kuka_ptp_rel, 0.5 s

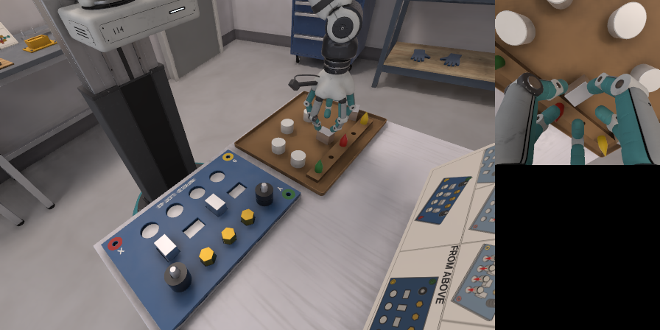R joints -23 59 82 0 39 -57, 621 233 79, 0 -1 -100, 18 98 -1, 50, tips 0 -33 147, 32 -10 147, 20 27 146, -19 27 146, -31 -10 147. Torso joints 807. Camera 874 -326 513, -51 48 -71, 74 67 -8

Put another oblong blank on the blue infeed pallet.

PTP_REL {A1 -0.50, A2 2.05, A3 -1.40, A4 -0.20, A5 -0.81, A6 -0.87}
GRIP(50.6)
